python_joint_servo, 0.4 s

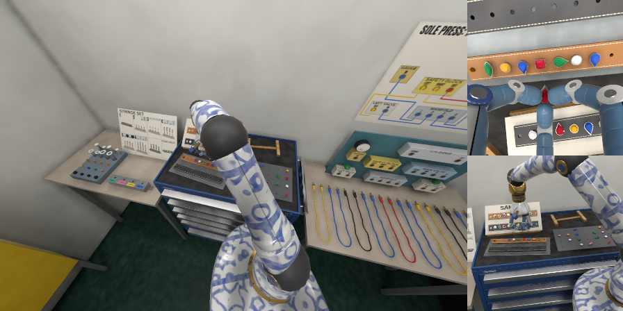R joints -34 36 -22 82 14 64 -13, 556 174 1032, 0 -1 -100, 92 39 -1, 8, tips 0 -12 133, 10 6 133, -10 6 133. Torso joints 581. Base. Camera 18 137 1605, 66 -11 -74, -17 -99 0
arm.servo_j([-0.595, 0.637, -0.388, 1.433, 0.247, 1.126, -0.233])
arm.gripper.move(0.008)
arm.move_thumb(0.000, -0.012, 0.133)
arm.move_index(0.010, 0.006, 0.133)
arm.move_middle(-0.010, 0.006, 0.133)
torso.move(0.581)
base.move(0.000, 0.000, 0.000)

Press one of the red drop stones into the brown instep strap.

arm.servo_j([-0.635, 0.811, -0.332, 1.141, 0.255, 1.227, -0.194])
arm.gripper.move(0.000)
arm.move_thumb(0.000, -0.008, 0.130)
arm.move_index(0.005, 0.003, 0.130)
arm.move_middle(-0.006, 0.003, 0.129)
